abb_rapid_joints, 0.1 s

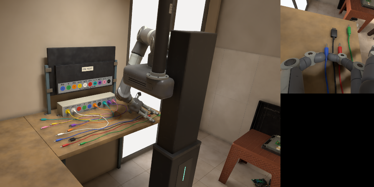R joints 32 84 20 110 88 -82 106, 406 -250 9, -5 -71 -70, -99 -7 14, 5, tips 0 -17 157, 30 120 161, 0 11 160, -30 124 158. Torso joints 980. Base. Camera -623 775 675, 69 -65 -33, -66 -74 8
MoveAbsJ [32.3,83.9,20.4,109.8,87.9,-82.2,105.9], vmax, fine, tool0;
g_MoveTo 4.6;
Set_thumb [0.0,-17.1,157.2];
Set_index [30.3,120.4,160.8];
Set_middle [0.0,10.8,160.1];
Set_ring [-30.3,123.7,157.9];
Set_torso [980.0];
Set_base [0.0,0.0,0.0];

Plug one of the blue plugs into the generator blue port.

MoveAbsJ [32.2,84.3,20.2,109.4,88.2,-82.1,105.5], vmax, fine, tool0;
g_MoveTo 0.0;
Set_thumb [0.0,3.0,143.8];
Set_index [30.3,114.1,165.6];
Set_middle [0.0,-21.6,133.6];
Set_ring [-30.3,115.9,164.1];
